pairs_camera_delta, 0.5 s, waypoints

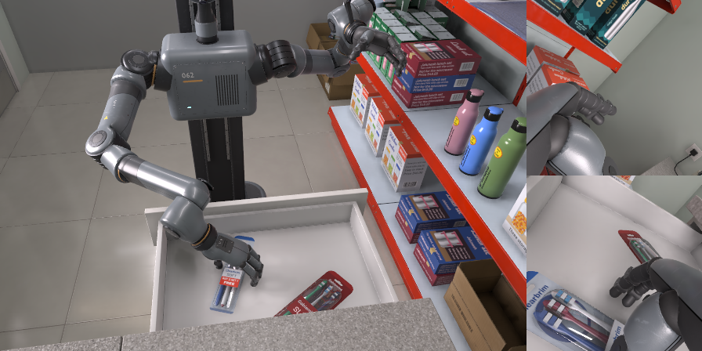R -64 230 1017, 5 70 71, 97 12 -19, 79, tips 17 -1 124, 28 95 124, 6 95 125, -17 95 121. L 284 -291 1016, -22 76 -61, -97 -16 16, 96, tips 17 13 122, 29 -106 124, 6 -107 125, -18 -107 121. Camera 863, 0 -75 -66

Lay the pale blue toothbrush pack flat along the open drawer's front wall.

R: position x=+0 y=+2 z=+2 grip=+1 thumb thumb_x=+0 thumb_y=+0 thumb_z=+0 index index_x=+0 index_y=+0 index_z=+0 middle middle_x=+0 middle_y=+0 middle_z=+0 ring ring_x=+0 ring_y=+0 ring_z=+0 | L: position x=+0 y=+0 z=+0
